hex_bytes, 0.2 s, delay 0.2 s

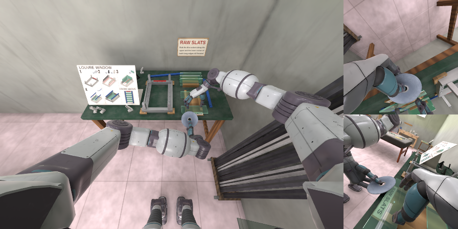R 175 676 571, -1 98 -20, -99 -3 -11, 86, tips 19 5 153, 34 111 154, 9 112 155. L 136 732 447, -6 -8 99, -2 -100 -8, 0, tips 21 -46 153, 34 -65 155, 9 -65 153. Base. Head 0 54. Camera 726, 0 81 58, 100 0 0

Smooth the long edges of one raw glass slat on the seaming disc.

80080080080080080067D8147FA80A8008008008008008008DF7D98138987F37CCFFF8137C47DE7F48067FD7F48147F6800800800800800
